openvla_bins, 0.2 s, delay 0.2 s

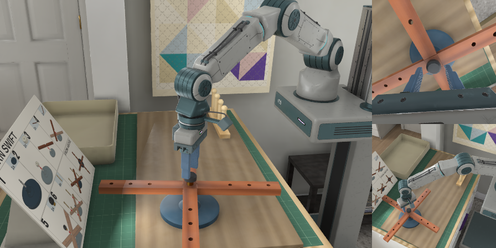R 10 114 924, -3 92 39, -37 35 -86, 47. Base. Camera 1418, 1 -92 -40

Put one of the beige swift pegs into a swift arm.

132 116 143 124 102 127 110 128 128 128
